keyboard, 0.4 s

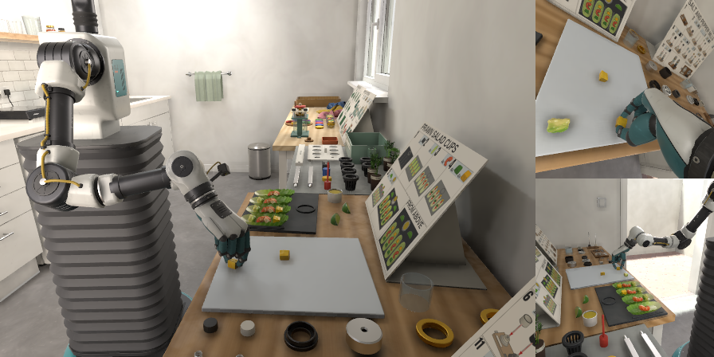R -85 405 655, 0 100 0, 83 0 -55, 5, tips 15 33 124, 16 63 125, 6 44 67, -10 40 60, -21 39 54. Base. Camera 434, -1 32 95, 100 2 0

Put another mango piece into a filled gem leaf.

> d3 r20 w5 e1 x5 middle 0 0 -3 ring 0 1 -2 little 0 1 -2
